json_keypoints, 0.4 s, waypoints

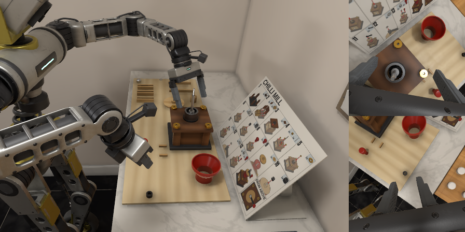R 432 -220 224, 27 38 -88, 82 -58 0, 38. L 547 113 205, 34 -33 -88, -69 -73 1, 110. Camera 531 -693 706, -4 81 -58, 99 9 6
{"right": {"points": [400.0, -266.1, 329.9, 408.8, -203.4, 224.0, 455.7, -236.6, 223.8]}, "left": {"points": [506.3, 152.1, 311.1, 502.4, 65.7, 205.5, 591.5, 160.3, 204.8]}}

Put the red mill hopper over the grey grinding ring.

{"right": {"points": [400.3, -266.3, 329.7, 409.1, -203.5, 223.8, 456.0, -236.8, 223.6]}, "left": {"points": [547.8, -6.3, 260.1, 572.6, -89.0, 154.3, 626.6, 29.3, 154.4]}}
